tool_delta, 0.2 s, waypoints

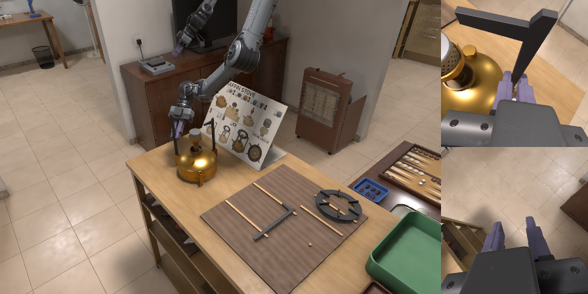R -259 541 1623, -64 76 -4, -7 0 100, 36. L -205 698 1042, -25 64 -73, -95 0 32, 11. Base. Camera 854, -1 59 81, 100 2 0

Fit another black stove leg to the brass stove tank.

R500500500 L496500503500500500489
